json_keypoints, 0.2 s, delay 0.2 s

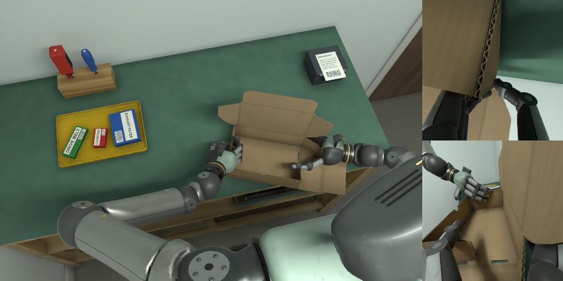R 450 -128 894, 37 92 -10, 92 -38 -4, 109, tips 0 -63 145, 23 62 147, 0 63 147, -23 63 147. L 510 75 891, 69 -48 -55, 50 86 -12, 4, tips 0 9 143, 23 -14 145, 0 -13 147, -23 -8 144. Base. Camera 48 245 2004, 40 -9 -91, -22 -98 0
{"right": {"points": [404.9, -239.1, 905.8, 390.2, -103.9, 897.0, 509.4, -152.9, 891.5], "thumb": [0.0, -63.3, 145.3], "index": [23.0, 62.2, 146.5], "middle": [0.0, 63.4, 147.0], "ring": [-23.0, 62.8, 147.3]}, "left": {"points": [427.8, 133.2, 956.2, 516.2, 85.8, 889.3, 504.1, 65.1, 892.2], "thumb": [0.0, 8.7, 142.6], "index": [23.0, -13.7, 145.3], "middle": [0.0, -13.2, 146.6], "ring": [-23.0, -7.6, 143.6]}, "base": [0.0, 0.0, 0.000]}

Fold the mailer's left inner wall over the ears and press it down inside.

{"right": {"points": [405.1, -239.0, 904.6, 393.1, -104.7, 894.0, 508.3, -152.6, 890.7], "thumb": [0.0, -59.8, 146.2], "index": [23.0, 61.1, 147.5], "middle": [0.0, 62.4, 147.0], "ring": [-23.0, 62.3, 147.3]}, "left": {"points": [425.9, 132.9, 949.4, 512.0, 84.3, 880.6, 501.9, 67.2, 883.0], "thumb": [0.0, -4.0, 136.6], "index": [23.0, -10.3, 144.0], "middle": [0.0, -3.8, 142.8], "ring": [-23.0, -3.5, 142.5]}}
